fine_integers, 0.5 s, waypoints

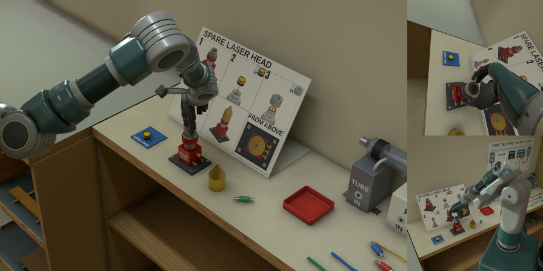R 514 -405 136, 0 0 -100, 92 40 0, 45, tips 15 17 124, 24 77 126, 6 77 126, -10 40 62, -22 39 57. Base. Camera -966 -790 1222, 78 18 -59, 24 -97 1
51427,-40480,13569,-17211,-26267,-40,4466,1524,1711,12415,2376,7665,12551,613,7690,12552,-998,4030,6229,-2162,3898,5666,0,0,0

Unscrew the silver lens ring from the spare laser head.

51447,-40447,13586,-28613,-12901,-176,4524,1528,1725,12417,2379,7678,12551,612,7673,12551,-997,4035,6555,-2106,3899,5951,-1,3,-5
